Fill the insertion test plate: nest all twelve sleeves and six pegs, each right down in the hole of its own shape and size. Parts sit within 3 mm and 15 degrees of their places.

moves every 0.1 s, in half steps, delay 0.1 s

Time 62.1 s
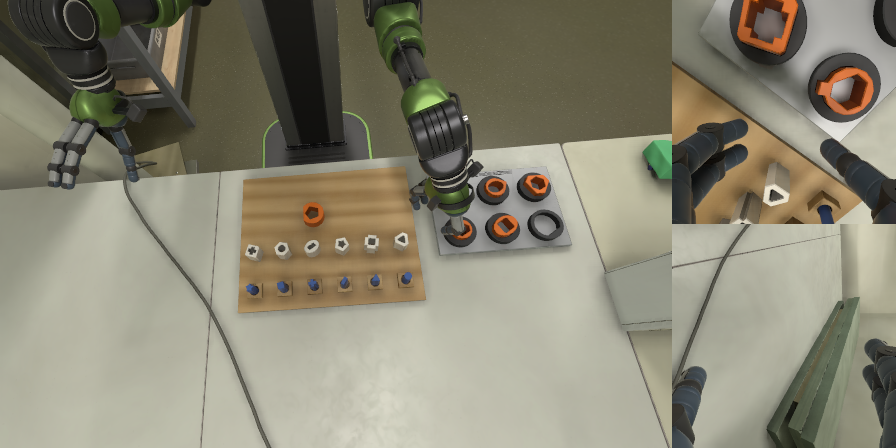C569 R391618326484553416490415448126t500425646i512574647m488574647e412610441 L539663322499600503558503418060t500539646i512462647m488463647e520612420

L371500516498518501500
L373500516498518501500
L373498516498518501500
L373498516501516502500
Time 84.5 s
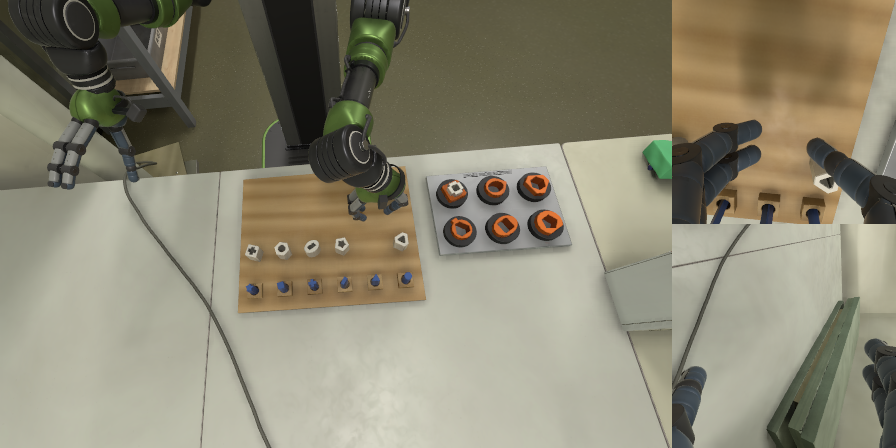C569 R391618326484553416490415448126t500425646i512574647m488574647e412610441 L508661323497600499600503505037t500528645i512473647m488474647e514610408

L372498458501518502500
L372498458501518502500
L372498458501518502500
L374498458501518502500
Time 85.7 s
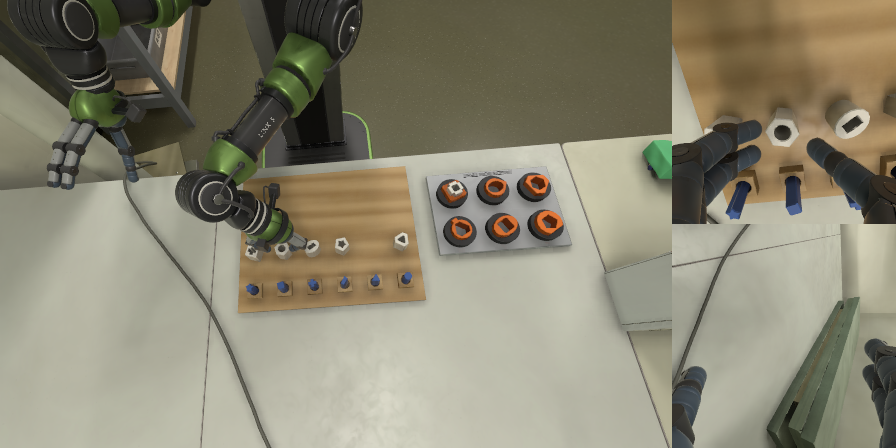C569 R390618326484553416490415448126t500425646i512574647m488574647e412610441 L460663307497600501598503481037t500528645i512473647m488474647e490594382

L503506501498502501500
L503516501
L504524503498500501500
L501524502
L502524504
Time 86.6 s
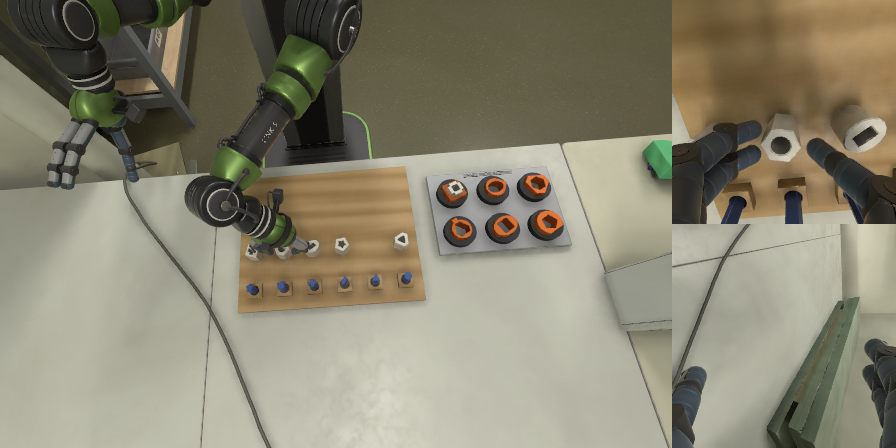C569 R390618326484553416490415448126t500425646i512574647m488574647e412610441 L460669307496600500598504481037t500528645i512473647m488474647e489594382

Lt500497501i500505500m500504500
Lt500496501i500506500m500505500
Li500506500m500505500
Lt500495500i500506500m500505500
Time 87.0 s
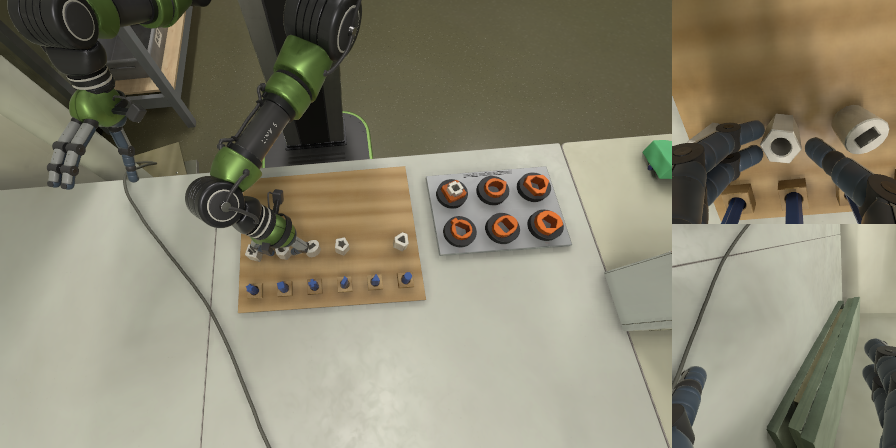C569 R390618326484553416490415448126t500425646i512574647m488574647e412610441 L460669307496600500598504481032t500525646i512477647m488476647e489594382

Lt500494500i500506500m500505500
Lt500499500i500501500m500505500
Lt500498499i500503499m500501500
Lt500493497i500506497m500504498
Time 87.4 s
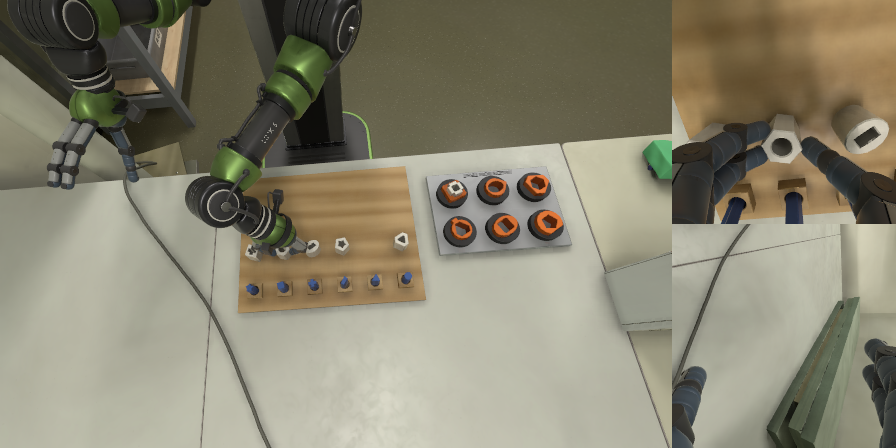C569 R390618326484553416490415448126t500425646i512574647m488574647e412610441 L460669307496600500598504481025t500523646i512480648m488481647e489594382

Lt500487495i500510496m500507497
Lt500487496i500510497m500508497
L503496501i500510497m500508497
L503484501m500509497
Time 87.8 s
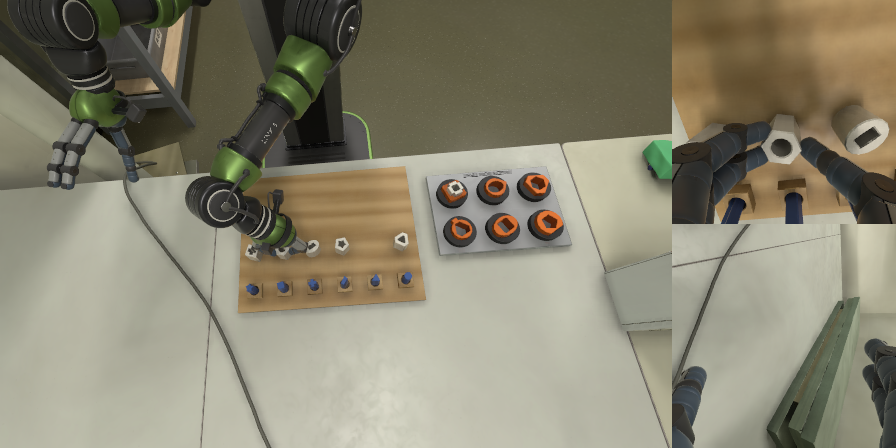C569 R390618326484553416490415448126t500425646i512574647m488574647e412610441 L460669307496600500598504481023t500521645i512481647m488481646e489594382

L505468502i500511496
L516446506500502500500
L536428510500504500500
L568430519500506500500
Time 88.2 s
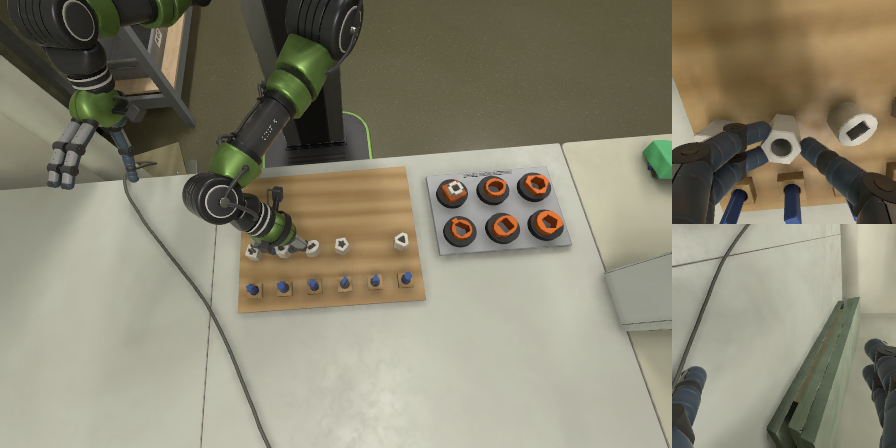C569 R390618326484553416490415448126t500425646i512574647m488574647e412610441 L461665307496600500598504481023t500521645i512481647m488481646e491595383

L598444525500506500500t500487496i500511497m500510497
L618468531500508500500
L627484531500508500500
L631496534500506500500i500512496
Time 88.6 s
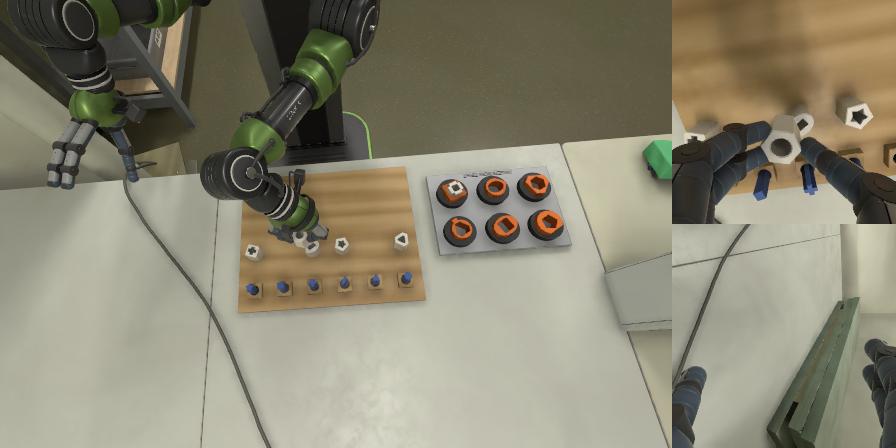C569 R390618326484553416490415448126t500425646i512574647m488574647e412610441 L475655310496600500597504477023t500521645i512481647m488481646e499602391

L631498534500506500500
L631498534500506500500t500489496i500511496m500509497
L628498533499508498500t500490497i500510497m500508498
L628500533
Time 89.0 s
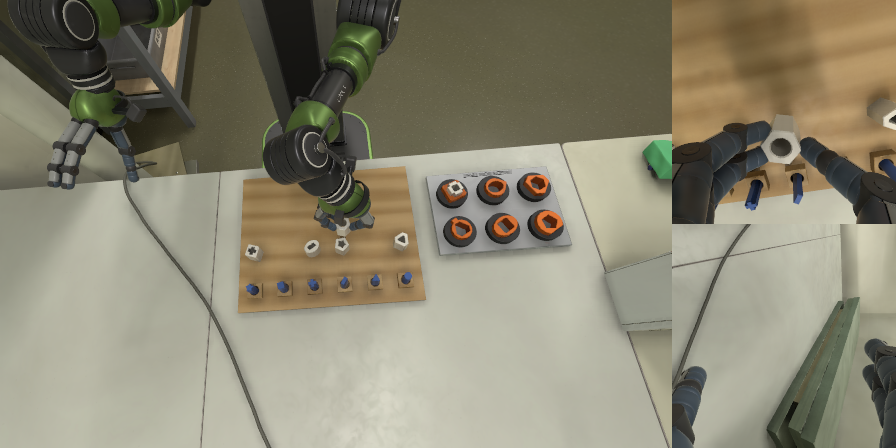C569 R390618326484553416490415448126t500425646i512574647m488574647e412610441 L497654316495600500596505473023t500521645i512481647m488481646e510608402

L628500533501506497500t500489496i500511496m500509497
L628500533502506499500t500488496
L628500533500508500500i500512496m500510496
L628500533499508498500t500487496
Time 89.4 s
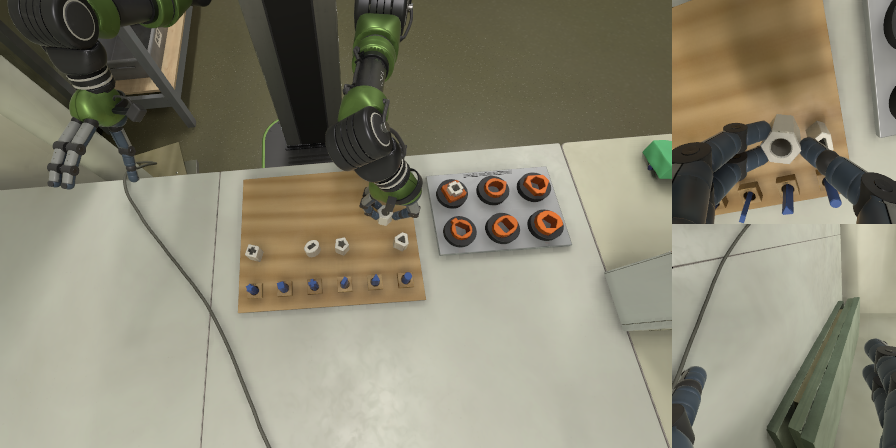C569 R390618326484553416490415448126t500425646i512574647m488574647e412610441 L519654321496600501595505470023t500521645i512481647m488481646e516610411

L628498533499506498500
L628498533499506498500m500509497
L628498533499506498500
L628500533499506498500t500489497i500510497m500508498
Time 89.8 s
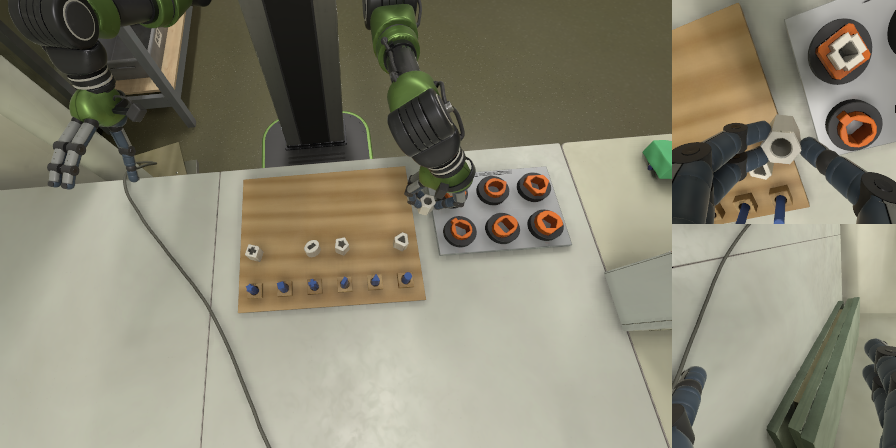C569 R391618326484553416490415448126t500425646i512574647m488574647e412610441 L541654327495600501594505466023t500521645i512481647m488482646e520611417

L628498533499506498500t500488496i500511497
L628498533499506498500t500487495i500512496m500509497
L628498533499508498500
L628498533m500510497
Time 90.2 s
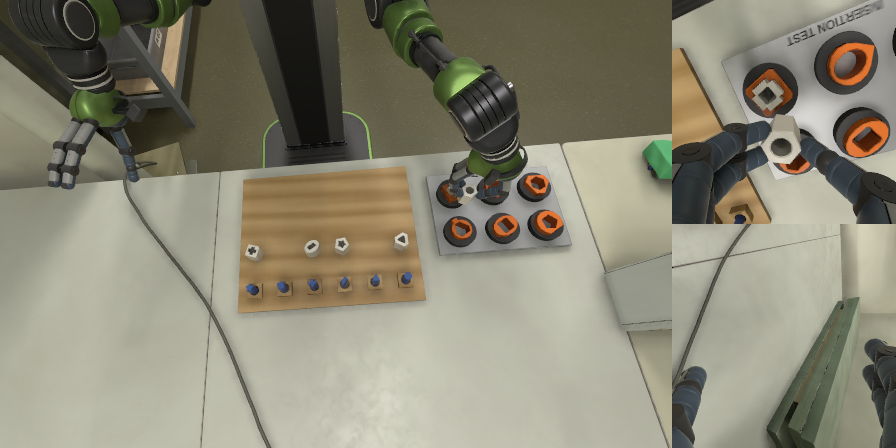C569 R391618326484553416490415448126t500425646i512574647m488574647e412610441 L563654332495600501592505462023t500521645i512481647m488481646e522611419

L628498533499506498500
L628500533499506498500
L626502534499508498500
L618506531
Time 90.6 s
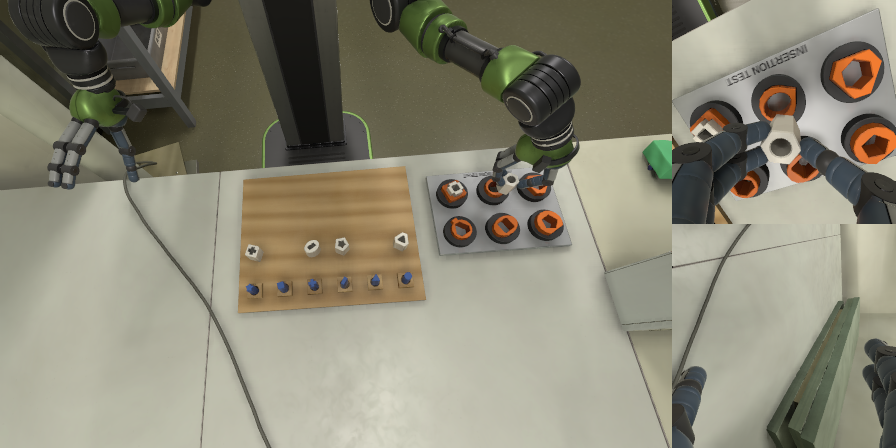C569 R391618326484553416490415448126t500425646i512574647m488574647e412610441 L586655338495600501591505458023t500521645i512481647m488481646e527611417

L603514527499506498500
L573520519
L541524512
L516518506
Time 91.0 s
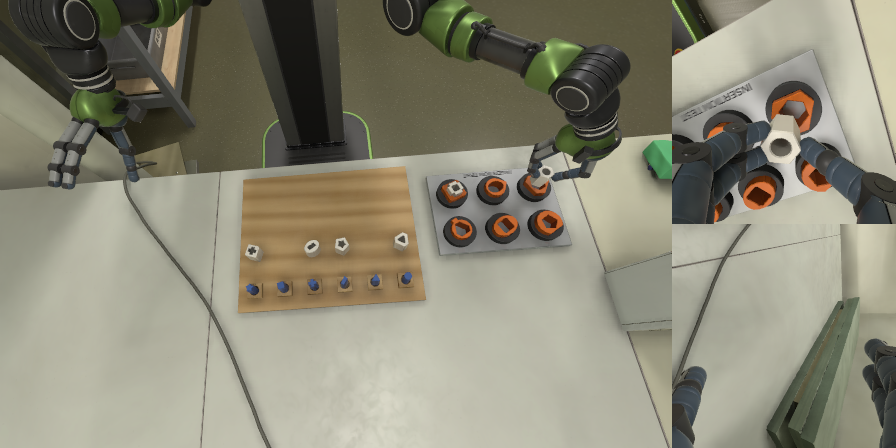C569 R391618326484553416490415448126t500425646i512574647m488574647e412610441 L604657342495600501589504455023t500521645i512481647m488481646e533610413

hold
hold
hold
hold
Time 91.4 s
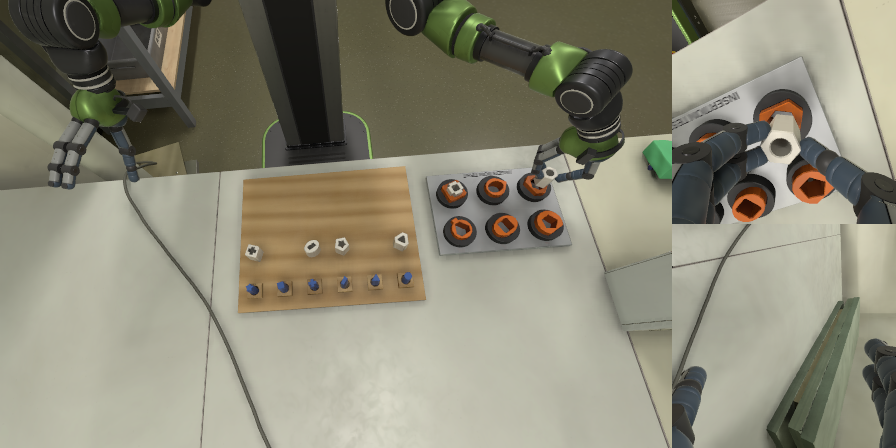C569 R391618326484553416490415448126t500425646i512574647m488574647e412610441 L606659343496600501589504455023t500521645i512481647m488481646e534609413

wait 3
L498498501
hold
hold
L498504501503502501500
L496508502504504505500
L496508502
L499506503
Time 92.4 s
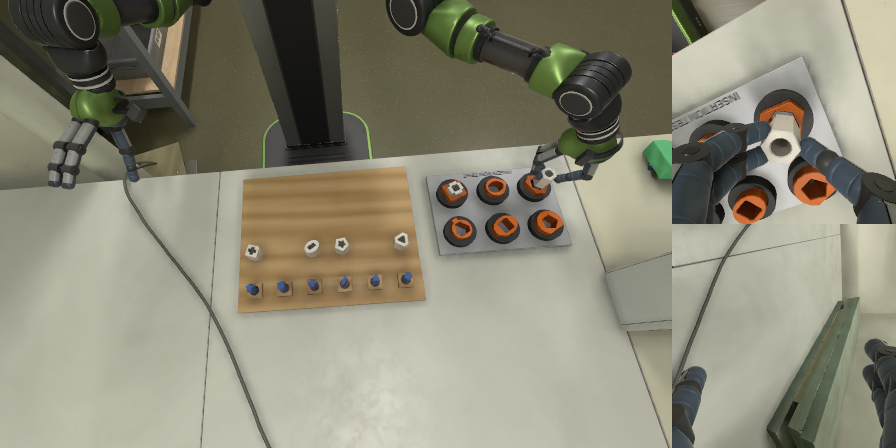C569 R391618326484553416490415448126t500425646i512574647m488574647e412610441 L606660343495600502589505454023t500521645i512481647m488481646e534609413

L499506503
L499506503
L498508501t500488496m500511496
L498510501
